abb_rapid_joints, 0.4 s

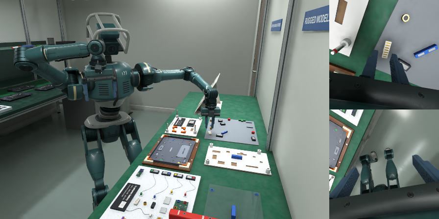R joints 130 37 -100 103 -56 97 -115, 392 -141 344, 0 0 -100, 0 -100 0, 110. L joints 81 91 -94 100 -93 77 159, 353 513 60, 0 1 -100, 50 87 0, 26. Torso joints 366. Base. Camera 1384 -361 616, -83 45 -32, 48 88 0
T_ROB_R: MoveAbsJ [129.8,37.4,-100.3,102.9,-56.3,97.1,-115.2], vmax, fine, tool0;
T_ROB_R: g_MoveTo 110.0;
T_ROB_L: MoveAbsJ [80.8,91.3,-94.2,100.3,-92.6,76.9,159.3], vmax, fine, tool0;
T_ROB_L: g_MoveTo 25.8;
Set_torso [366.3];
Set_base [0.0,0.0,0.0];

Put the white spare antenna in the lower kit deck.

T_ROB_L: MoveAbsJ [78.5,89.5,-95.6,97.5,-93.0,72.9,159.3], vmax, fine, tool0;
